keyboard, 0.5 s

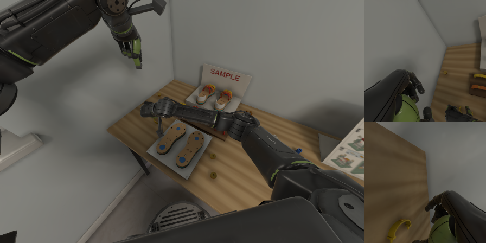R -162 481 470, 5 77 64, -100 -1 8, 43, tips 15 7 125, 15 87 126, 7 44 74, -10 40 66, -21 39 60. L -154 202 449, 0 100 0, 19 0 -98, 16, tips 17 -25 106, 17 -69 107, 6 -44 74, -10 -40 66, -21 -39 59. Base. Head -11 49. Camera 534, 0 75 66, 100 0 0

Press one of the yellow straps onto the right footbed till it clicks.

R> d6 s3 i1 e14 l2 z3
